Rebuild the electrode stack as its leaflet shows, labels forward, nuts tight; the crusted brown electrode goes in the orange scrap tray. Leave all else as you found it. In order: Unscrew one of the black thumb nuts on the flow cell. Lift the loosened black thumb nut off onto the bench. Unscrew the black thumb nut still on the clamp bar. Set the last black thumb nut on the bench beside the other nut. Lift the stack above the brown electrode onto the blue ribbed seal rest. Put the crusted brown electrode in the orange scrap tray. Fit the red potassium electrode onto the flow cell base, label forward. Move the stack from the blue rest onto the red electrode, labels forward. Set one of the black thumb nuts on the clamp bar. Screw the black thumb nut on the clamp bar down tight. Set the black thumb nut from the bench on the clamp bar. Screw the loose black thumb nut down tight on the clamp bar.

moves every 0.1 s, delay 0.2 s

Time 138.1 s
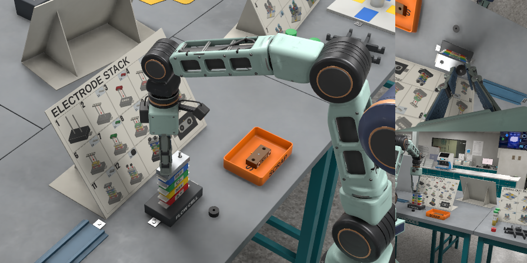C542 R486753511500600500500500400025e565663476

R500500500500474500500
R500500500500455500500
R500500500500448500500
R501500500500446500500
R500500500500445500500
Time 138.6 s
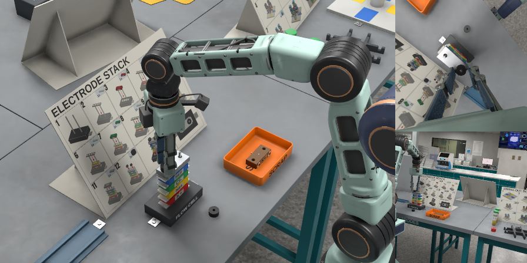C542 R486753511500600501545500411035e565663477

R500500500500445500500
R500500500500445500500
R500500500500445500500
R500500500500446499500e502501508
R500500500500445499500
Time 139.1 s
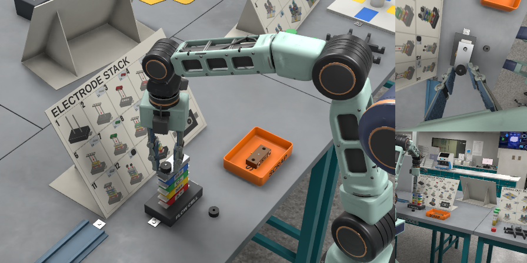C542 R486753511500600501600500493035e566663478

R500500500500446500500
R500500500500445500500
R500500500500446500500
R500500500499446500500
R500500500500446499500
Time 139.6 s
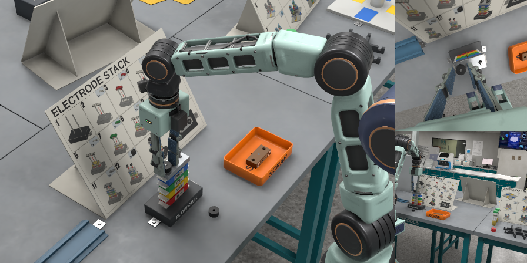C542 R486753511500600501557499582035e567664481

R500500500500446500500
R499500500500446500500e503502510
R500500500500446500500
R500501500500445500500
R500501499500446499500
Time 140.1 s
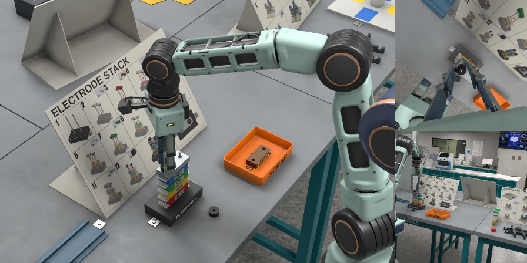C542 R486753511500600501459499591035e568665485

R500500500500445499500
R500500501500445500500e504504513
R500500500499446500500
R500500500499447500500
R500500500500445500500
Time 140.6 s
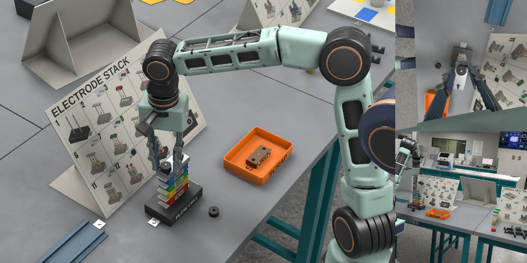C542 R486753511500600501401500511035e570666490

R500500500500445500500
R500500500500445500500
R500500500500449500481e504509521
R500500500500467500500
R500501500500490500500
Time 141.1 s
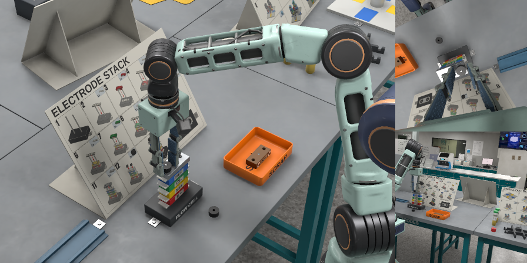C542 R486753511500600501439501421035e572669498

R500500500500519500500
R500500500500544500500
R500500500500554500500
R500500500500555500500
R501500500500556500500
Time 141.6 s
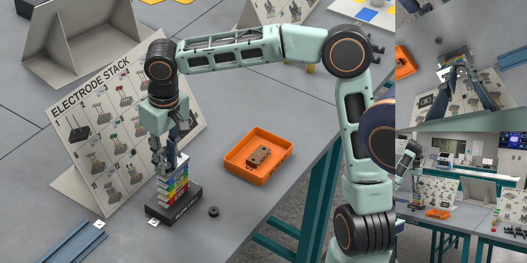C542 R486753511500600500423500436025e572669499

R501500500500555500500
R501500500500555500500
R501500500500555500500
R501500500500555500500
R501500500501556500500
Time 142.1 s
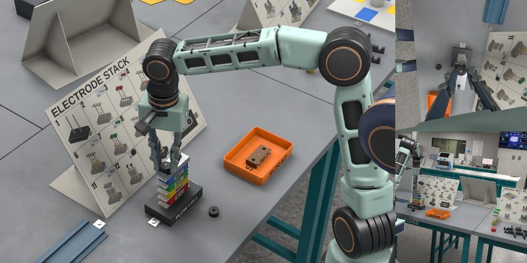C542 R486753511500600500410500544025e569665488

R501500500501555500500
R501500500500555500500
R501500500500555500500
R501500500500555500500
R502500500500556500500
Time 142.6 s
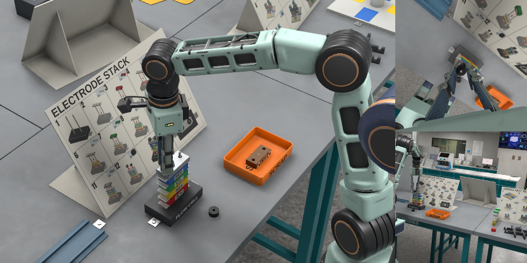C542 R486753511500600500483500599025e568664484

R502500500500555499500e499500497
R501500500500555499500
R501500500500555499500
R501500499500554500500
R501500499500555500500
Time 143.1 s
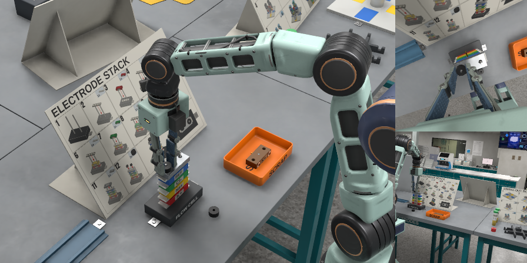C542 R486753511500600500583500555025e566664481

R501500499500555500500
R501500499500554500500
R501500499500555500500
R501500499500555500500
R501500499500555500500
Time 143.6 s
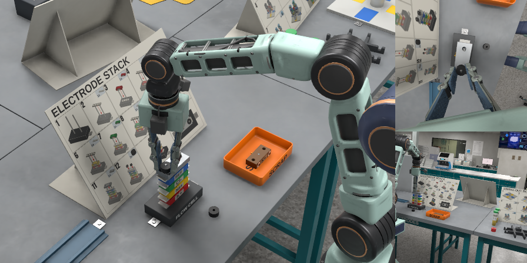C542 R486753511500600500594500466025e565664478

R501500499500555500500
R501500500500555500500
R501500500500551500500
R500500500500533500500
R500500500500513500500
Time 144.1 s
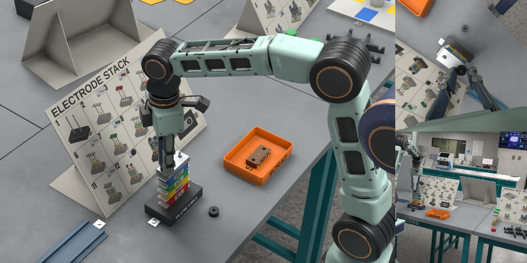C542 R486753511500600500520500402025e564663476

R500500500
hold
R500500500500503500500
R500500500500515500500
R500500500500526500500
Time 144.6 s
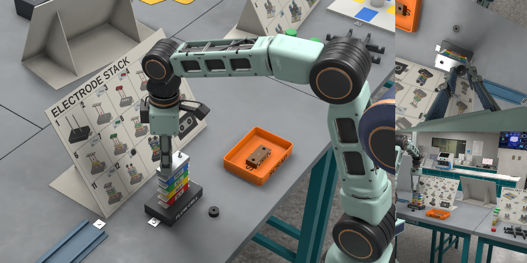C542 R486753511500600500500500400025e564663475

R500500500500519500500
R500500500500508500500
hold
hold
R500499500500500500517
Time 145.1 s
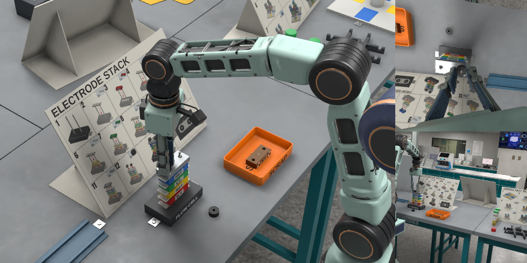C542 R486753511500600500475500403024e564663475

R500497500500498500500
R500492500
R501486500500499500500
R504482500500494500500
R508483499500486500500
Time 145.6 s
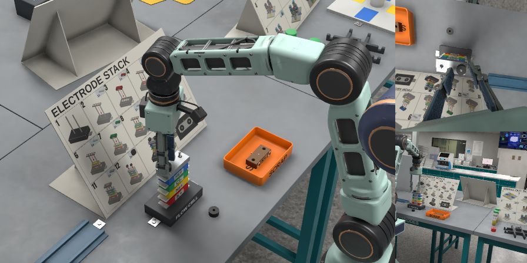C542 R486751511500600500477500403042e564663474

R514490498500476500500
R520496498500467499500
R524499498500460499500
R525501498500457500500
R525502498500457500500
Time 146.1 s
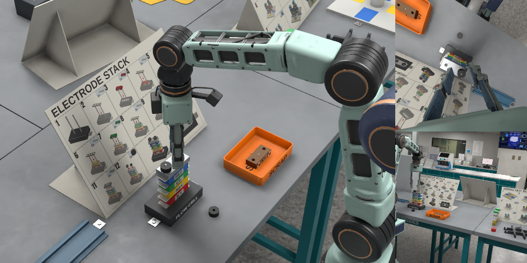C542 R493745510500600501519501402042e570661471

R525503498500457499500
R524506498500457499500
R521509498500457499508
R518514499500456500500
R516519499499456500500
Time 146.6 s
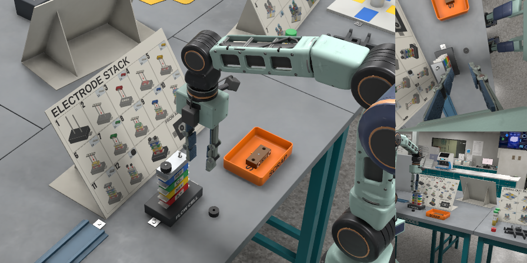C542 R508748509500600501589500454043e581659463

R512526499500457499500
R508533500500457499500
R505541500500457500500
R502546500500457500500
R500546500500460500500
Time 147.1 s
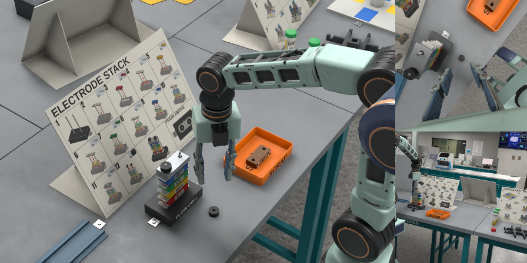C542 R514761508500600500597499526050e582659463

R500541500500465500500
R501528500501475500500
R500517500501484500500
R500507500500492501500
R500502500
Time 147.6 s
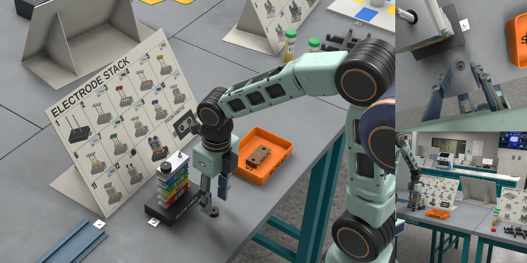C542 R514782508501600501563499577050e575660470

R500500500
hold
R500501500
R500505500
R501511500e496502508
R501513501
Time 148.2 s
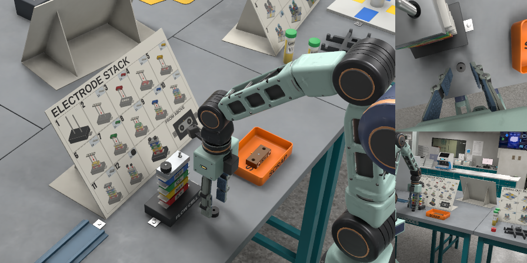C542 R514783508500600500560500580050e574660470

R500510501
R499505499
hold
R500500500
R500500501500500500466
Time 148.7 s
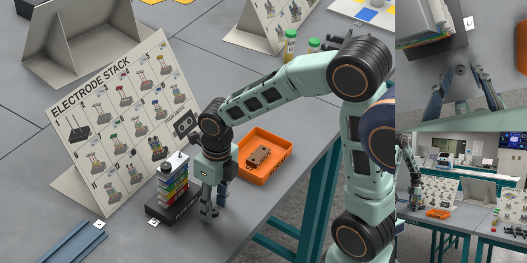C542 R514788508500600500560500580050e572661474

hold
R500500500
hold
hold
hold
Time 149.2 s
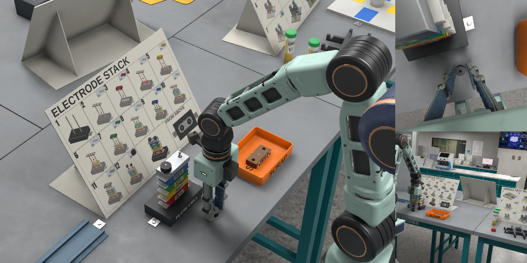C542 R514789508500600500560500580026e572661474

hold
hold
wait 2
R500494500
R500487500500498500500
R500479500500490500500
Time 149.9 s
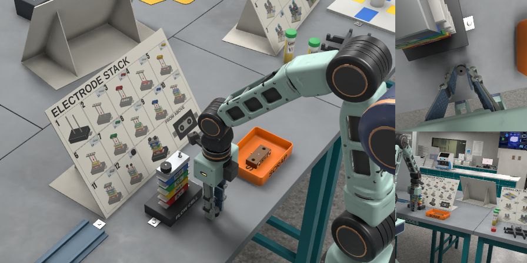C542 R514789508500600500560500580025e572661474

R500474500500480500500
R500467499500470499500
R500463500500462499500
R500462500500458499500
R500461500500457500500
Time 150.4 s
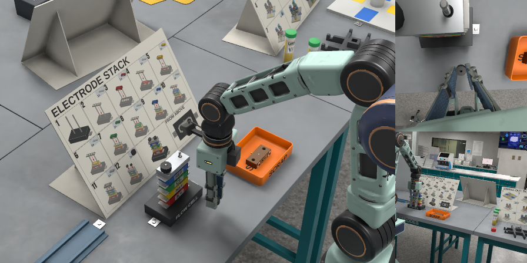C542 R514776508500600501535499594025e578660468

R499462500499457500500
R498464501499457499500
R495469503500457499500
R493474504500457500500
R491480506500457500500
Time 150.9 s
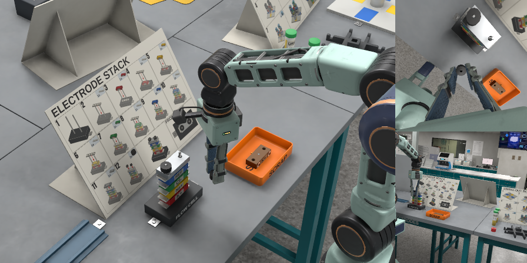C542 R514755508500600500457500590025e583659461

R488485507500457500500
R486490509500457500500
R484493510500457500500
R482496511500458500500
R481499511500458500500
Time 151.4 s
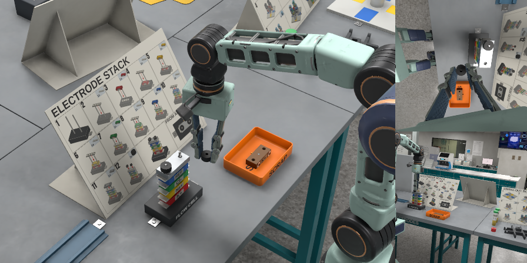C542 R508745512500600500405500530025e581659464

R480501512500457500500
R480502513500458501500
R483504511500463501500
R487506509501471501500
R492509505501481501500
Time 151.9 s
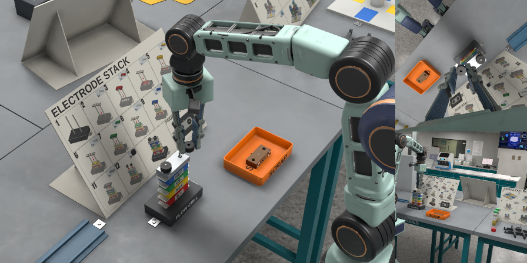C542 R498744519501600500412501452025e572661474

R496510502500490501500
R499506501
hold
R500500500
hold
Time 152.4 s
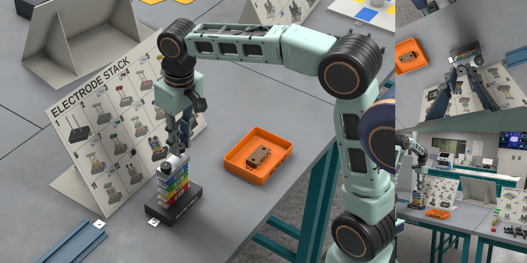C542 R494748521500600500432500426025e569662477

hold
R500503501
R500505501
R500506501
R500506500
R500504500
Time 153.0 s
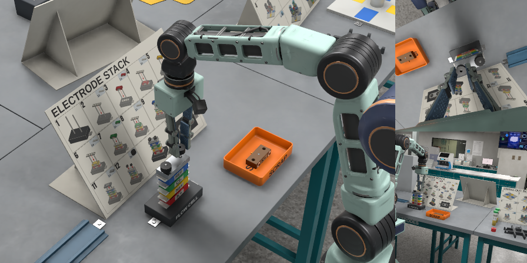C542 R494750522500600500432500427025e569663477

hold
hold
R500504500
R500507500500504500500
R500506500500523500500
R500502501500544500500
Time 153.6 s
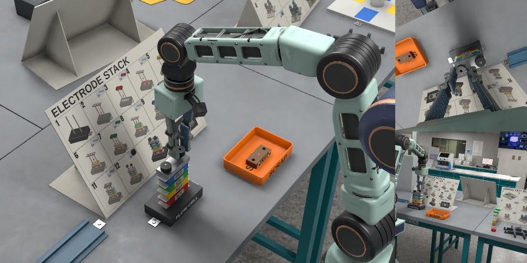C542 R494751522500600500432500427025e568663478

R500502501500553500500
R500502501500556500500
R501502501500556500500
R501502501500555500500
R501502501500556500500
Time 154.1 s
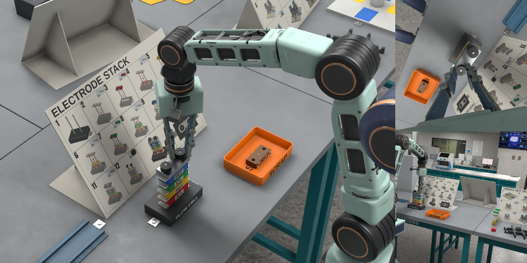C542 R494753521500600500400500493024e567663477

R501502501500556500500
R501502501500556500500
R501502501500556500500
R501502501500556500500
R501502501500556500500
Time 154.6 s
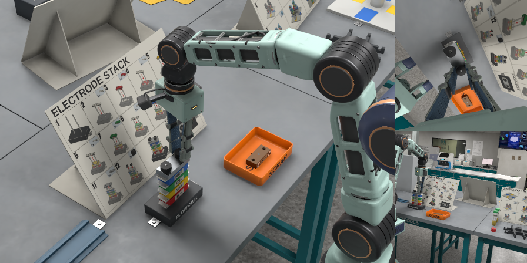C542 R494753521500600501443500582024e567663475

R501502501500557500500
R501502501500556500500
R501502501499555500500
R501502501499556500500
R501502501500556500500
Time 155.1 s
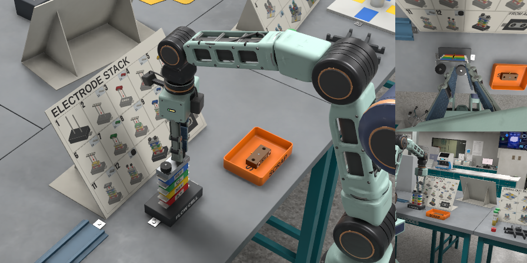C542 R494753521500600501543499590024e566663474

R501502501500556500500
R501502501499556500500
R500502501499555500500
R500502501500556500500
R500502501500555500500
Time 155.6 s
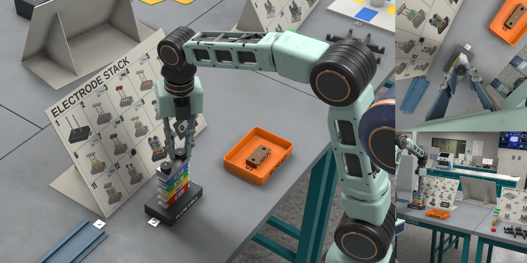C542 R494753521500600501600500508024e565663473

R500502501500556500500
R500502502500556499500
R500502502500556499500
R500502502500556500500
R500502502500556500500
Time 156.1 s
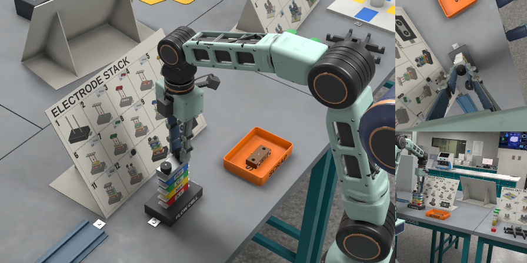C542 R494753521500600500557500418024e564663472

R500502502500552500500
R500502502500532500500
R500502502500512500500
hold
hold
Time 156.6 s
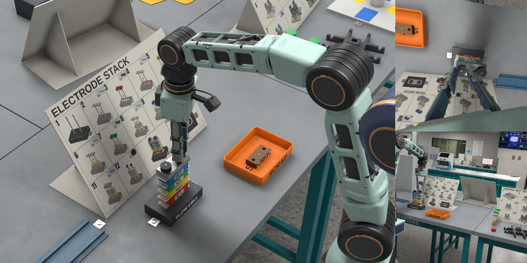C542 R494753521500600500472500404024e563663470

R500501501500498500510
R501500501500493500500
R501499500500474500500
R500499499500455500500
R499500499500447500500
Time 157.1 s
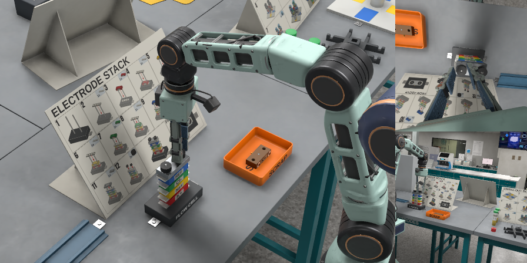C542 R494753522500600500474501403035e563663470

R500500500500446500500
R500499500500445500500
R500500500500445500500
R500500500500445500500
R500500500500445500500
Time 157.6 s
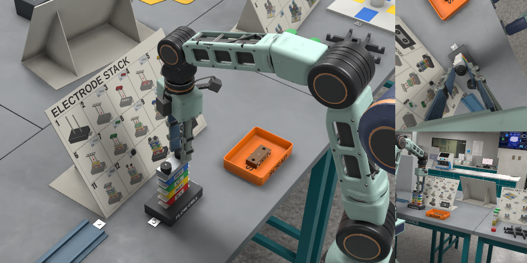C542 R494753522500600500564500423035e564663471

R500500500500445500500
R500500500500445500500
R500500500500444500500
R500500500500445500500
R500500500500445500500
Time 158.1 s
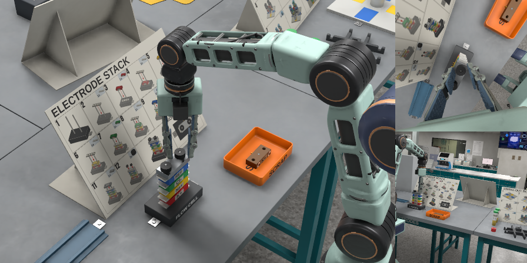C542 R494753521500600501599500517035e565663473

R500500500500445500500
R500500500500445500500
R500500500500445500500
R500500500500445500500
R500500500500446500500
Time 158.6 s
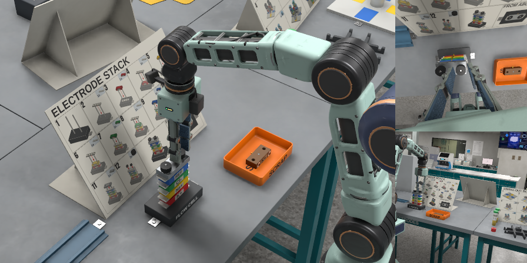C542 R494753521500600500535500594035e566663474

R500500500500445500500
R500500500500444500500
R500501500500445500500
R500501500500445500500
R500500500500444500500
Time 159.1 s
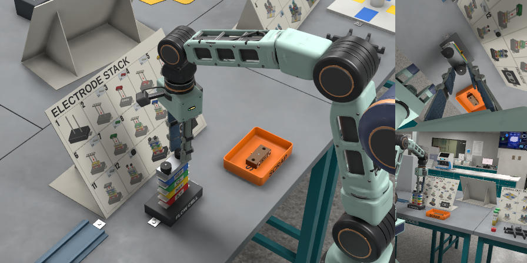C542 R494753521500600500437500578035e567663476

R500499500501445500500
R500500500500445500500
R500500500500445500500
R500500501500445500500
R500500499500449500481
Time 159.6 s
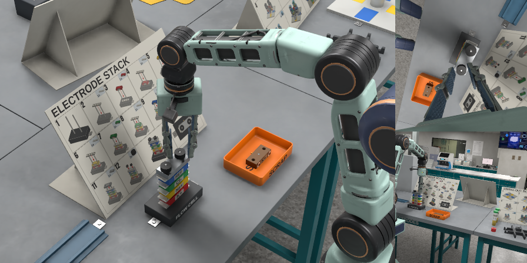C542 R494753521501600500401501485035e567663477

R500500500500466500500
R500500500500489500500
R500500501500519500500
R500500501500543500500
R500500501500554500500
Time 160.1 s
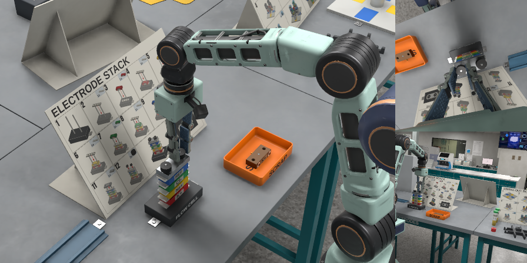C542 R494753521501600500435501424025e568663478

R501500501500555500500
R501500501500556500500
R501500501500555500500
R501500501500555500500
R501500501500555500500
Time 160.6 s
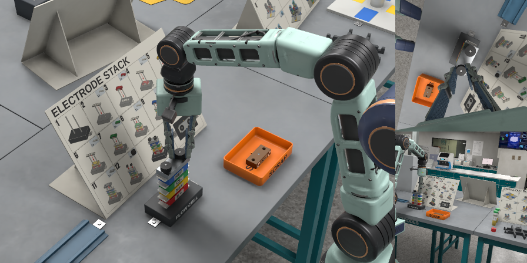C542 R494753521501600500400501508024e567663477

R501500501500555500500
R501500501500556500500
R501500501500555500500
R501500500500556499500
R501500500500555499500
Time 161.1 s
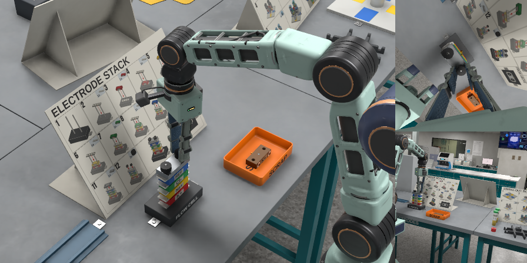C542 R494753521500600500456500590024e567663475

R501500500500554500500
R501500500500555500500
R501500500500556500500
R501500500500556500500
R501500500500555500500
